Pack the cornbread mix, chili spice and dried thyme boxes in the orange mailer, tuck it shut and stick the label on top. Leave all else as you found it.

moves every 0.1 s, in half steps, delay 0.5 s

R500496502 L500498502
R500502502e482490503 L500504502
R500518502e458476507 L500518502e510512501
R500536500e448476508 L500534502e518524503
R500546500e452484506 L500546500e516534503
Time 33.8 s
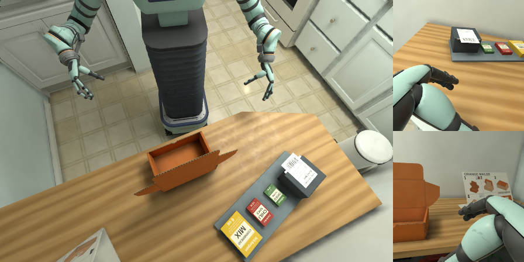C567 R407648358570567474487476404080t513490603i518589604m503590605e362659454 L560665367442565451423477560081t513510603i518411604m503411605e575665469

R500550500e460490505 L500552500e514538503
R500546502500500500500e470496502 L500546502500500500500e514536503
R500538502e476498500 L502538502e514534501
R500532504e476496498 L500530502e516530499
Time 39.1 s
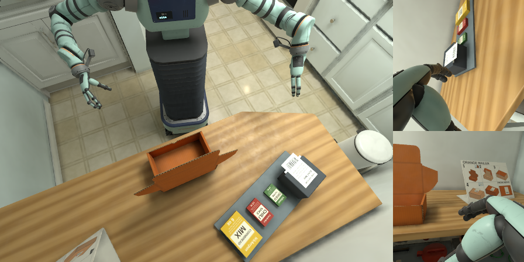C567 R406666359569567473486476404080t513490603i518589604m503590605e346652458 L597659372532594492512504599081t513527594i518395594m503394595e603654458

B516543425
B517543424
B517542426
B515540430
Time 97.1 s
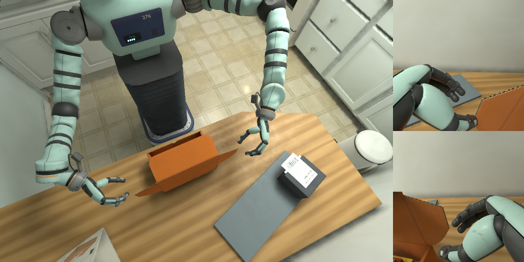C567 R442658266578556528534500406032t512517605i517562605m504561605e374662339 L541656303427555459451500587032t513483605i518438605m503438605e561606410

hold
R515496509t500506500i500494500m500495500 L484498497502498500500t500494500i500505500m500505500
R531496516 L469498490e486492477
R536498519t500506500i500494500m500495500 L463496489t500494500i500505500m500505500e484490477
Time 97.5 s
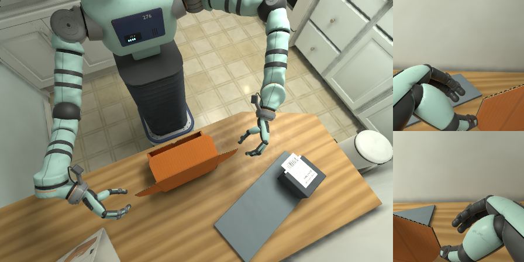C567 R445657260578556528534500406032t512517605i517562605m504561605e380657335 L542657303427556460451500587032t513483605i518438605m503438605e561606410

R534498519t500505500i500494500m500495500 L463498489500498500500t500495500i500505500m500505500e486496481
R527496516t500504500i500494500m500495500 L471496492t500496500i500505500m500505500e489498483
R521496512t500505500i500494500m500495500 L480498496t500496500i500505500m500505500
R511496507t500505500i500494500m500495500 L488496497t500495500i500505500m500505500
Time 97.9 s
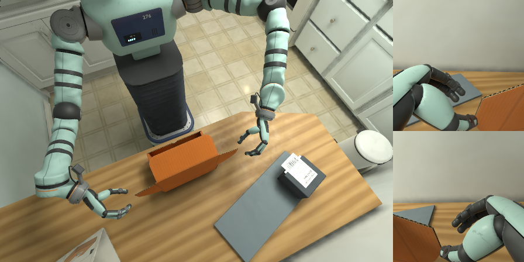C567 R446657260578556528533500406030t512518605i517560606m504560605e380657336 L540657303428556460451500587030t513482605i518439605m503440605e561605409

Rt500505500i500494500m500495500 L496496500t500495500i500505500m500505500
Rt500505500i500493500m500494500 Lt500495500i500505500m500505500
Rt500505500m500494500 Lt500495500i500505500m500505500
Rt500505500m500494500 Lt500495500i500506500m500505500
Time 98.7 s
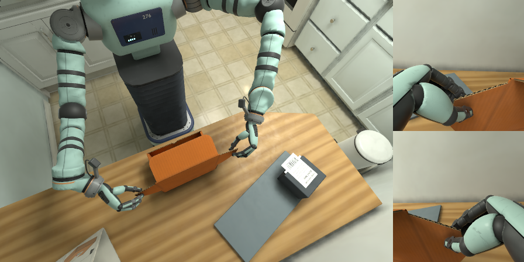C567 R455657264578556527533500406003t513531605i517546606m504547606e383659337 L532657299428556459450500587005t513470605i518452606m503452605e558603405

Rt502519492i498486494m500494497
Li499512495m500508497
Lt502483493
hold
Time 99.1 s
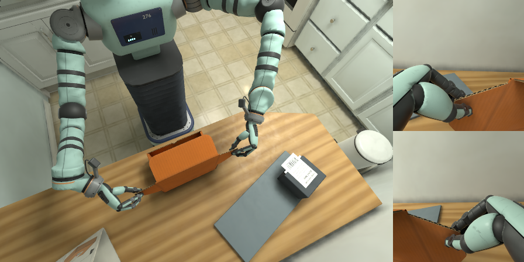C567 R455657264578556527533500406000t513532605i518543606m504545605e383659337 L532657299428556459450500587000t513468605i518456606m503454606e558603405

hold
hold
L500496504
hold
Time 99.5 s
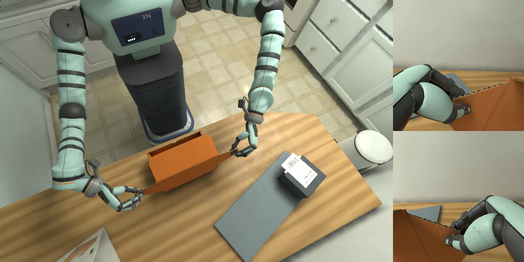C567 R455657264578556527533500406000t513533604i519542606m503544605e383659337 L532657299428556459450500587000t513466604i518456605m503455605e558604405

hold
R495496512500516500500 L495496512498484500500i498510496m501506497
R492498523500532500500 L488498521496470500500
R490498529498536498500t502518493m501495498 L484496525498466500500e524546528
R494498529498534496500i497488495e495546533 L482496524498464500500t502483493i498509495
R498498528498534496500t503517493m501494497 L482498522498464500500i499509496e511554511
R500498526498536498500 L479498516496464500500t503484494m500508496e504554502
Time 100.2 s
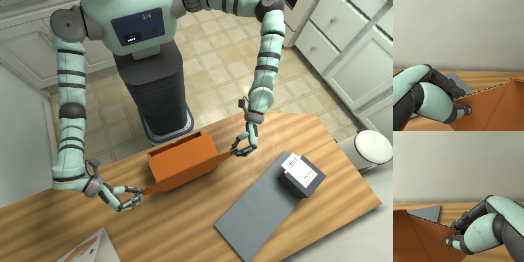C567 R455657264578556527533500406000t513533604i519542606m503544605e383659337 L532657299428556459450500587000t513467604i519457605m503456605e558603405

R502500528498536498500i503489496 L475498514496464500500e495552488
R506500530498534498500 L471496514496466500500e488552479
R511498531498534498500 L465496513494466498500e482564473
R513498533496532498500i498488494 L461498511494468498500e472598470
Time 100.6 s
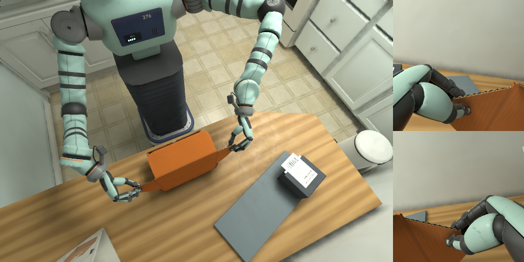C567 R454657268583555506508498400000t512533604i517543606m503545606e379669344 L530657303441556441430501571000t512466604i518457605m504454606e563611412

R517500539492528499500 L457500511494472496500e458620471
R522502544490524499500i496486493m500496498 L453502512491476493500e446622472
R522504544486520501500e516520531 L451504512491480489500e436610473
R521508542486516503500i496485494m500498499e499514518 L451508512491482487500t502485494i498512495m500505498e432594477
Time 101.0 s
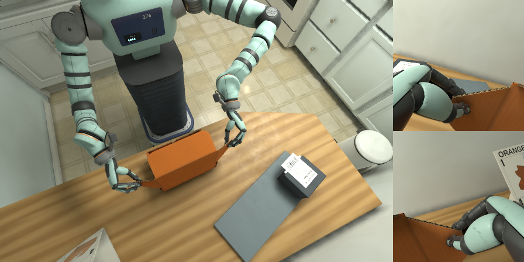C567 R453657273582554482481497402000t512533604i519543606m504545605e382677351 L527657307460554426413503549000t512465604i519456606m504453606e563622412

R521514540486516503500i501487495e497510516 L453512510491482489500e430582481
R521518538488514501500e495510516 L452516508489484491500e433570485
R517522537488506501500i498484494m500499500e489512517 L457520511489492491500e450552498
R513528535490498501500t498516493 L461526513491500491500t498484493i497513494m500503498e471538508
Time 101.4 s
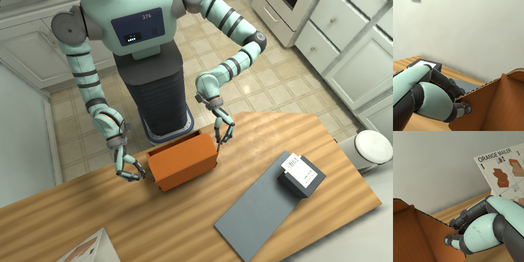C567 R456657280577551461459492409000t515533604i520544606m504543604e391684360 L519657309479552417405508529000t514466604i519455606m504456605e556645406

R507534532492494501500e478518532 L467532515493506493500e483530515
R500536526492494499500 L473534516494508494500t497485494e492526523
R498538520494494498500 L479536514496508496500e496522522
R497536516496494500500 L485534511496508496500e498518522
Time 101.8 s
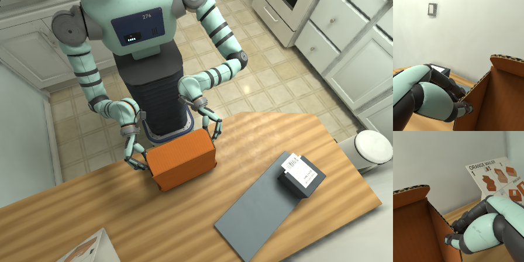C567 R459659288570547446447482417000t516533604i518547607m503542604e390687365 L511659312495548412403518515000t516466605i520453606m504458605e541663403

R499530512496494502500t498514495m501495498 L489530509t498487495m501506497e499514518
R498526506 L490526505500506498500e501510514
R496524504500496500500 L492524503e501508512
R498522502500496500500 L494522502500506500500e503508514
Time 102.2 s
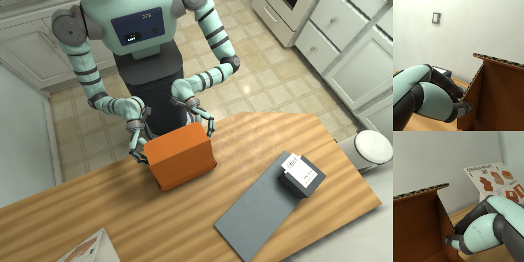C567 R459665294570542442447475419001t514533604i513548607m503545605e386691371 L507665316499542409404525513000t516465604i517450606m503456605e537671407

R496520500500494500500t498516494m500495497 L498520504500506500500e505506514
R494518500 L500520504t497487495e505504514
R498512500500498502500 L500514502e505502510
R502506500500498502500
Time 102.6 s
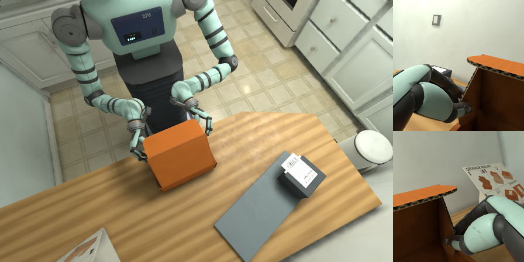C567 R458671297571539441448472419000t514532604i513547606m504544605e381692375 L505671319499539408405529513001t515466604i517450607m504455605e536675412

Ri503483494
hold
Rt499513495i503486495m500497498 Lt496487495i500515495m500505498
R504502502t500505499i501496499m500499500 Lt495490496i500513495m500504498
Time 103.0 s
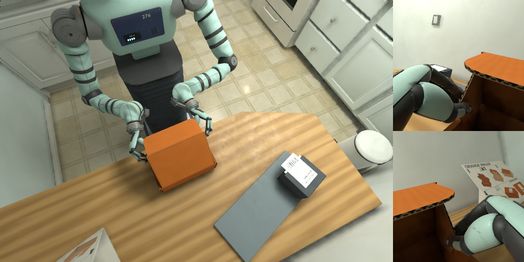C567 R456675298572538442449471419000t512533604i514546606m504543605e377693377 L506675320498538408405530514001t515466604i517451606m504455605e536677415

R504502504t500501500i499501500m500501500 L500502500t494491497i499512496m500503498e501504508
R502502506t500499500i498501500m500502501 L500502502t495492497i499511496m500502499e497508510
R497500510502498502500t500499499i499501500m500503500 Lm500501500e499506510
R486498523504492504500t500498499i499501499m500503500 Lt496492497i499510497
R473496534508486505500t500495499i499507499m500507500 L496502500500504500500
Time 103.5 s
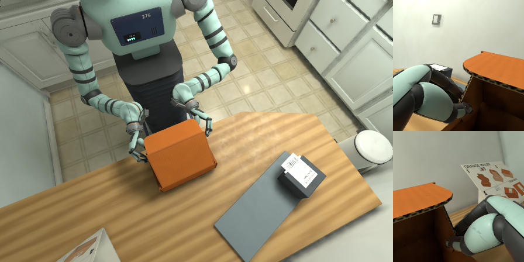C567 R456675298572537442449471419000t512531605i514546606m504543604e376693377 L506675320498538408405529514001t515467604i518451606m504456605e536677415

R466488523513480507500t500494500i501507499m500507500 Lt496493498i499509497
R466482503515472509500i503504499 L496500500m500499500
R469480490517468511500t501500501m500503501e421446438 Lt497493498
R471476484517468511500t501501500e422432430 Lt497493498m500501499
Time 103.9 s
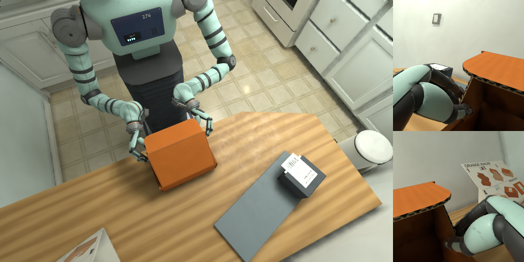C567 R455676299572538442450471418004t512530605i513549607m504544605e376693378 L506675320498539408405529514002t514468605i519451606m504457605e535679417

R476474480517470511500i502499500m500501500e430420429
R482470475517470511500 Lt497494498
R489468469517468511500
R499466462519468511500
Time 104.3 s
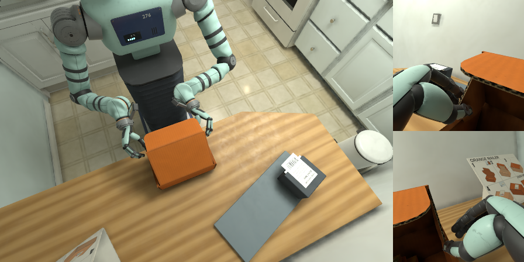C567 R449674304578546458465476409016t512524604i514554605m504552605e363689375 L506675321498538408405529514002t513468605i519451606m504457605e535679417

R514458449519470511500
R529454439517470511500
R537452435517470511500
R543452438517470511500
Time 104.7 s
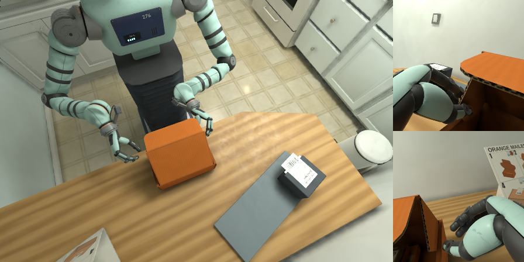C567 R444670300581557483488487402015t513525604i517553605m504553605e348672361 L506675320498539408405529515002t513468605i519451606m504457604e535679417

R565468455515474509500
R588490473511478507500
R602510492506484506500
R605524508504490504500
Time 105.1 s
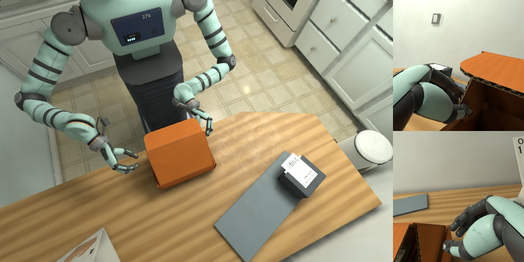C567 R447663290577563510513501401015t513525604i518553605m504553605e347651344 L506675320498539408405529515002t513468605i519451606m504457604e535679417

R602530516504494504500
R596532518502494504500
R572530526500496502500
R545528535
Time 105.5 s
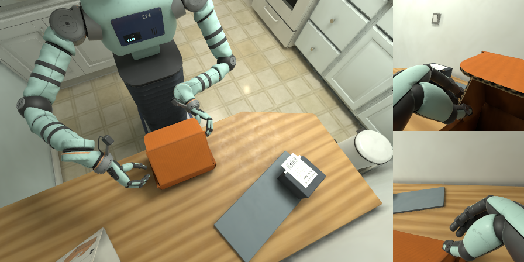C567 R461657280568565533532513406015t513525604i518553605m504553605e365642332 L506675320498539408405529515002t513468605i519451606m504457604e535679417

R518522531
R502514522
R497504512
hold
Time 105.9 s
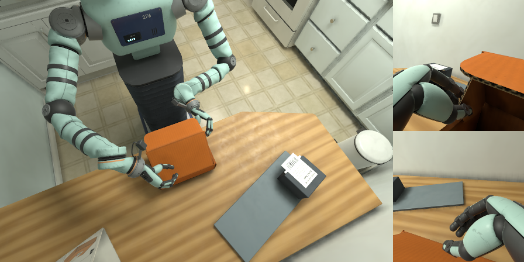C567 R482663283564565541539518410015t513525604i518553605m504553605e386644329 L506675320498539408405529515002t513469605i519451606m504457604e535679417

R500498502
hold
Lt498495499i499507498
R498498504 L496500502t499498499i500502499e498504502
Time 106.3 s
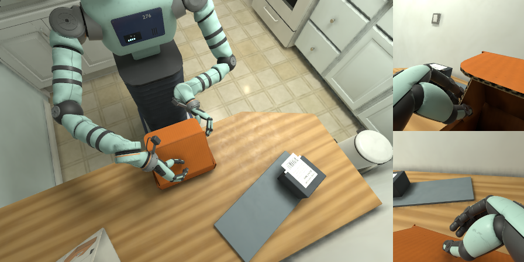C567 R488668289564566540539518410015t513525604i518553605m504553605e388647330 L506675320498539408405529515002t513469605i519451606m504457604e535679417

R498500506500502500500 L494500504t500501500i500499500m500499500e494508506
R496500506 L494500506t500501500i500499500m500498500e493510509
R497500508500502500500 L493500513t500502500i500499500m500497500e489512515
R497500508500502500500 L492498531t500503500i500499500m500497500e484524531
R497500508500502500500 L496494550500502500500t500505500i500495499m500494501e484532553
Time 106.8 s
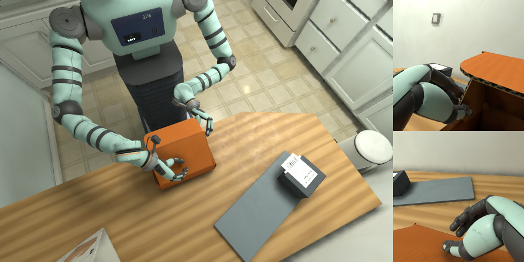C567 R488669289564566540539518410015t513525604i518553605m504553605e388647331 L506675321498539408405529515002t513469605i519451606m504457604e535679417

R499502508500502500500t498498501 L511480565504510500500t499504500i499497499m500494501e498528572
R499502508500502500500t497496501 L528460570506516502500i499499499m500495501e524508576
R499502510500502500500 L531436556510520501500e546484545
R499502508500502500500t496495501 L521412534512522501500m500498500e551468506
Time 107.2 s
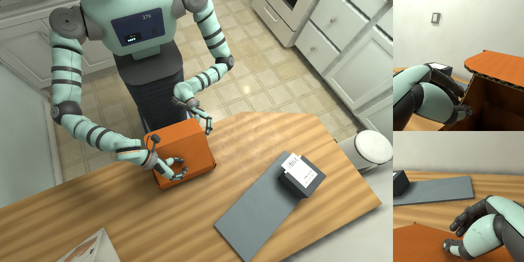C567 R488669290564566539538518409013t514527604i518553605m504553605e387648331 L506676323497539408406529516006t514471605i519448607m504455604e533681420

R498502504500502500500t496495501 L501402510510524501500e533466465
Rt496495501 L479402488510522499500e511472431
L449430470508516499500t500499500e477486410
Rt496495501 L425460460506512500500e451496408
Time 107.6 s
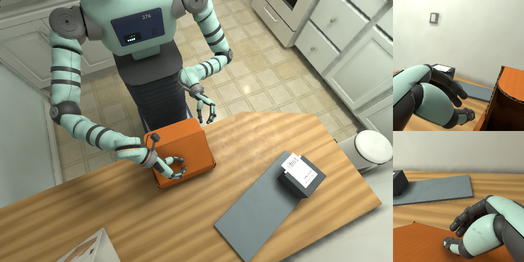C567 R487670291565565539536518409012t515529604i518553605m504553605e386648331 L508672335490542410407528523015t513475605i518446606m504449605e534686434

Rt495495501 L410484457504508500500e439498417
Rt495495501 L406496457502506500500e436496431
L411508461502506502500e442496446
Rt494495500 L417522466502506502500e453498462
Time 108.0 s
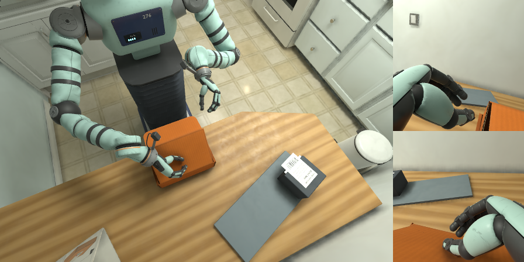C567 R487670291566565538535518408014t514527604i518553605m504553605e385648331 L507650337474550417413524542016t513475605i518446605m504447605e540680428

Rt494495500 L438542481e475504488
L459558495500502500500e493510511
L476554502e501510518
L486542503e505508514
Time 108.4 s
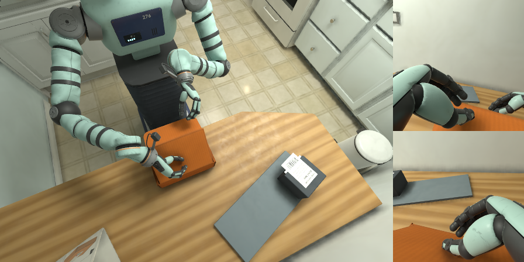C567 R487670291566565538535518408014t514526605i518553605m504553605e385648331 L487648327469553421415523548015t513474605i518446605m504447605e527679410

L494534500e509504511
Rt499497501 L500530496e513500509
R500498502 L503528492e512498505
R500500504t501499500 L505528490m499499501e512498503
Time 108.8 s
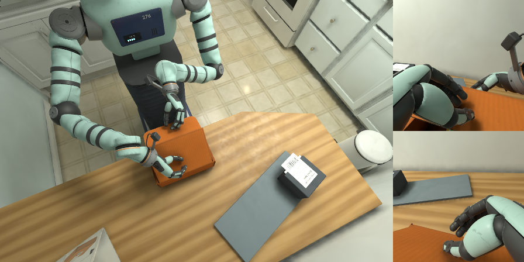C567 R487670291566565538535518408016t511525604i518553605m504553605e385649331 L475659323467553422416522550015t513474605i518446605m504447605e520680406

R498500506498498500500t501500500 L507526489e512496501
R498500506t502501500 L507524487
R498502504498498498500 L505522490
R498502506498498498500t501500500 L504518494m499497501
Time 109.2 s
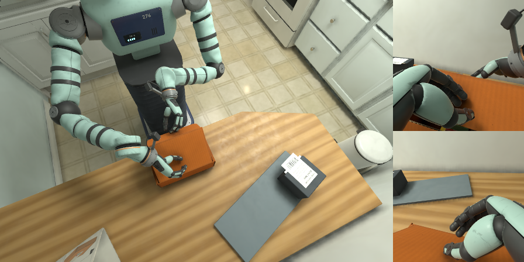C567 R487670291565565538535518408018t509523605i518553605m504553605e385649331 L474665323467553422416522550015t513474605i518446605m504447605e521681409

R499504508498498498500 L502514498
R501506508498498498500t500499500 L502512500m500496502
R501506508496496498500 L500506502
R499506510t498498500 L500502504m500496501
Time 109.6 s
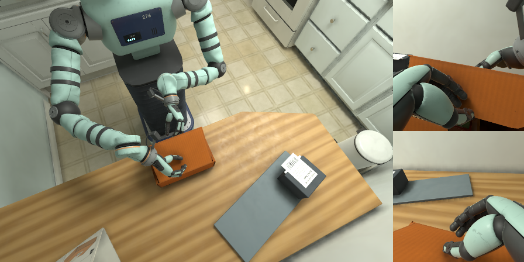C567 R487671292565566538536517408016t511524605i518553605m504553605e384649331 L475672320467553422416522550014t513474605i518446605m503449605e524681410

R499508510496496498500 L498502506
R501510510496496498500t496496501 L498502506
R501512510496496498500t495495501 Lm500496501
R501514510496496498500t494494501 L500496502
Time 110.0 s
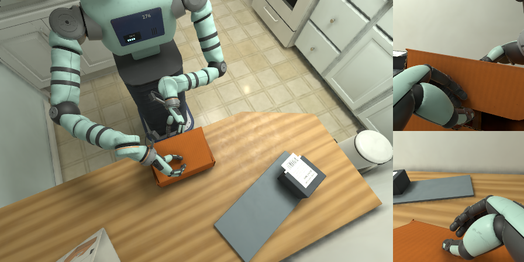C567 R486672293566565538537515409014t514526604i518553605m504553605e383650332 L475676319467553422416522550014t513474605i518446605m503448605e524681411

R501514510496494498500t493493501 Lm501496501
R501514510494494498500t492492502 L502494504
R499516510494494498500t494494501 L508488519
R499518510494494498500t496500500i500497499m500499500 L515480535e520502519
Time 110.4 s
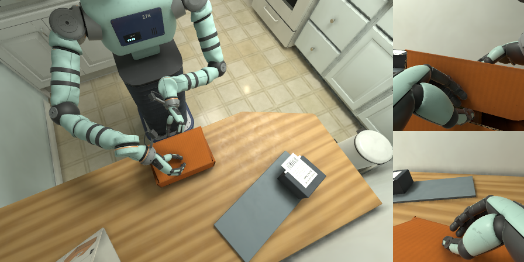C567 R486673294566565538540512409012t516529603i518553605m504553605e382652333 L475677320467553422416522550015t513474605i518446605m503447605e524682412

R499518510494494498500t497502499 L532474544498502496500e534496525
R501518510496496498500i500497499 L549470542497502490500e551490532
R503514508 L569472531497502482500m500499500e569474531
R500510506500498500500 L586474521494504476500m500502499e585456533
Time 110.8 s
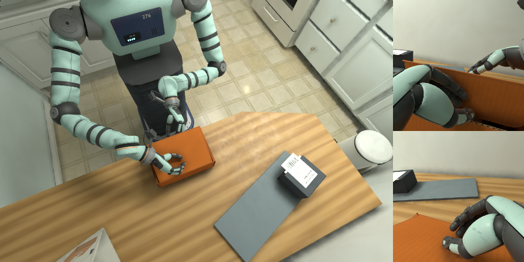C567 R485675295566565538544507411012t516529604i518553605m504553605e381654334 L475677322467553422416522550015t513474605i518446605m504447605e524682412

R500510506t500501500 L592472517494506474500m500503499e591442539
R502508506 L591474515494504474500e586436541
Rt499495501i500504501m499500501 L585476513494504476500e576434542
R500504506 L577478512496504478500e561438541
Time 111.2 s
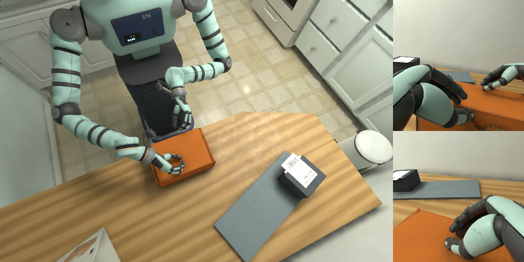C567 R485678296566566537547503412009t513530603i518550604m504553604e380656335 L483672330469554422418527551016t513474605i518446605m504444606e531682418

R500488504t500496501i500503501 L559482509497502484500e543450533
R496472502t500498501m499500502 L539488507497502488500
R471460494502500496500 L518492503
R445462484504502494500
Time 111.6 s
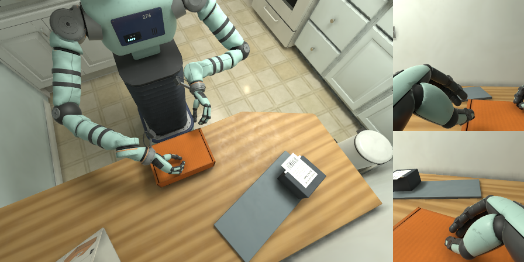C567 R485679296566565537548503412008t513531603i518550604m504553604e380657335 L504667333477556420427544552015t513474605i518446605m504446605e550670426

R424472478505502492500
R416478475505502490500m500500499
R420484474505502492500
R430486477505502492500
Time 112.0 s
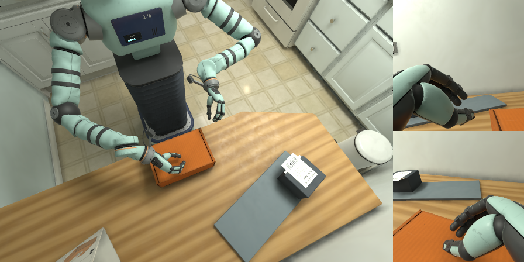C567 R484675296566565538548503412015t513526604i518553605m503553606e380656335 L516664335481556420434553553015t513474605i518446605m504447605e560659434

R447488484504502494500
R465492491
R484496497502500498500
hold
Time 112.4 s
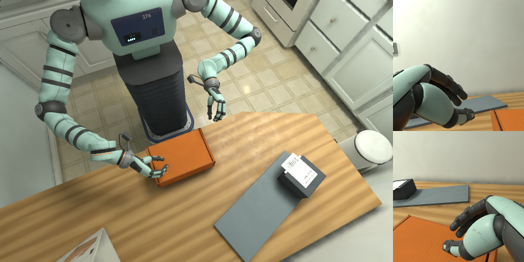C567 R468669291570560538546503411015t513525604i518553605m503553605e367654336 L515664334481556420434553553015t513474605i518446605m504447605e561659434

R500496502500500500500
hold
L502498502500498498500t500502500i500498500m500498500
L521506492502496494500t500508500i500493500m500493500
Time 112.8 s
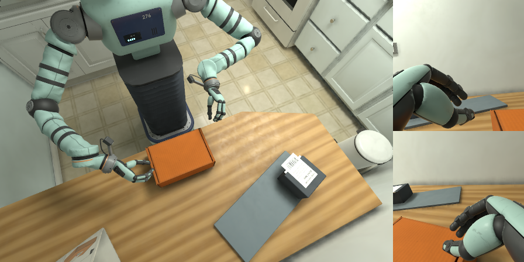C567 R458668287573556539545503411015t513525605i518553605m503553605e359653339 L516664334481556420434553553015t513474605i518446605m504447605e561659434

L544514478503492488500
L566520469504488480500
L578524466506484475500e507482487
L582524465506484475500e505482484
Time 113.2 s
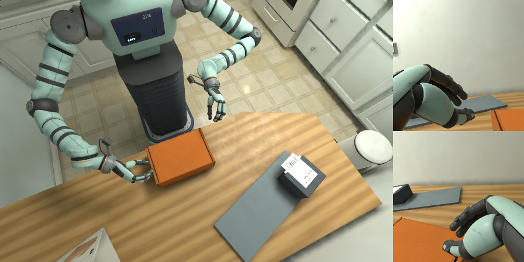C567 R457668287573556539545503411015t513525605i518553605m503553605e359653339 L516664334482556419434553552015t513474605i518446605m504447605e561659434

L583524463506484475500e502488480
L583522463506482473500e498492476
L584520465506482473500e496494474
L586518465506482473500e494494470
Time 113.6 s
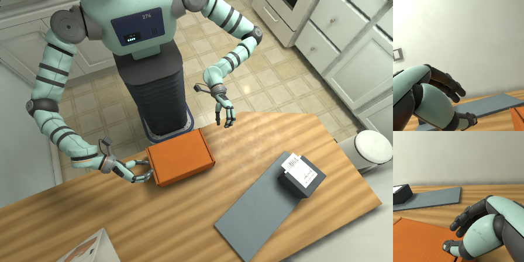C567 R457668287573556539545503411015t513525605i518553605m503553605e359653339 L527668329494560420437560549029t513481605i518440605m504440605e561657434

L586518465506482473500
L586516465508482473500
L584514467508482471500
L580512468506482471500
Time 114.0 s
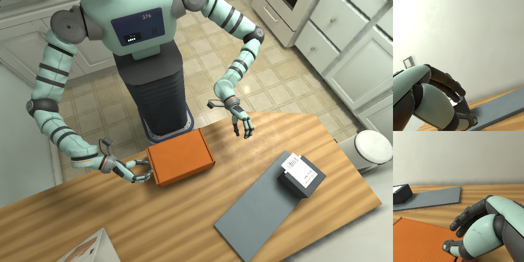C567 R457667287573556539545503411015t513525605i518553605m503553605e359653339 L547674320516562424443569545030t513482605i518440605m504440605e562654430

L572510472506484475500e480498451
L555506480505488482500e483494459
L535502487503492488500
L516498495502496494500
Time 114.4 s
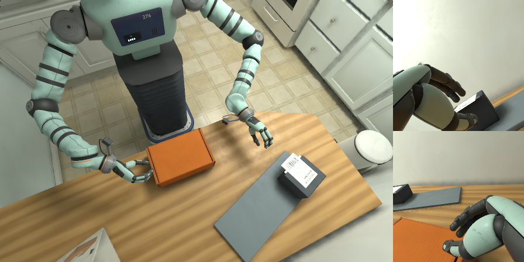C567 R458668287573556539545503411015t513525605i518553605m503553605e359653339 L564678313536561429451577542030t513482605i518440605m504440605e560653423

hold
hold
L511498491t500495500i500503500m500503500
L522500478t500493500i500505500m500505500
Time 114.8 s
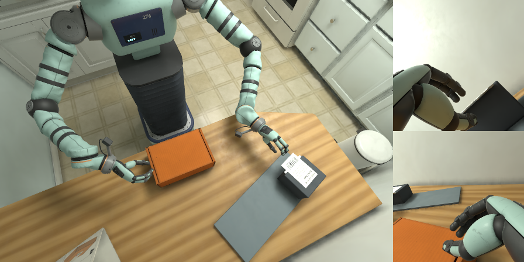C567 R458668287573556539545503411015t513525605i518553605m503553605e359653339 L582681306555555437462583540030t513482605i518440605m504440605e557653414

L524500472i500505500m500505500
R498498502 L522500474t500494500i500506500m500505500
L519498480t500495500i500505500m500505500
L513498489t500494500i500506500m500505500
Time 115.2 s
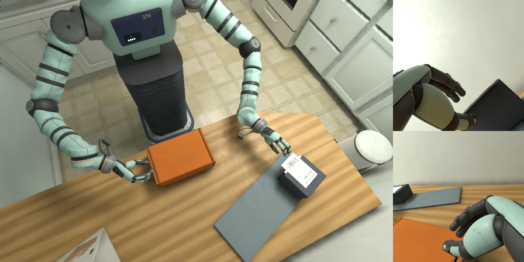C567 R457668287573556539545503411015t513525605i518553605m503553605e359653339 L583681305557555438463584540029t513482605i518440605m504440605e556653413

L506496496t500494500i500506500m500505500
Lt500494500i500506500m500505500
Lt500494500i500506500m500505500
Lt500497499i500501499m500506499
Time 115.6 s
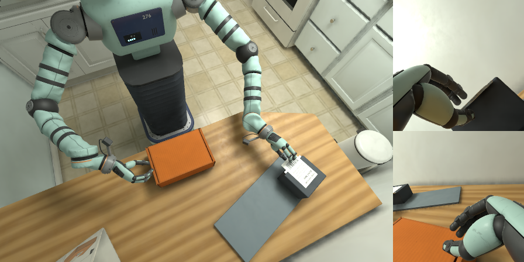C567 R457668287573556539545503411015t513525605i518553605m503553605e359653339 L589682299557555438463584540015t513474605i518446606m504446605e552652406

Lt500495498i499504498m500502499
L500500502t501490496i499508497m500503498
Lt501485494i499510496m500505497
L500498502500500500500t501487495i499510496m500506497
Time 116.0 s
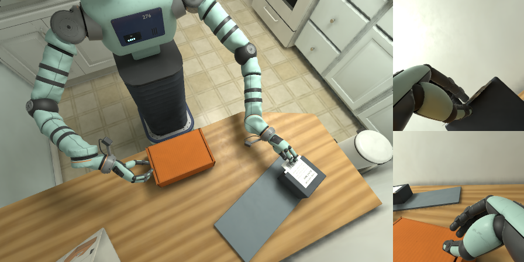C567 R457668287573556539545503411015t513525605i518553605m503553605e359653339 L590682297557555438463584540004t513468605i518452606m504452606e550652404

L500500502t501489496i499511496
Lt501490496m500506497
L500498504
L497484508
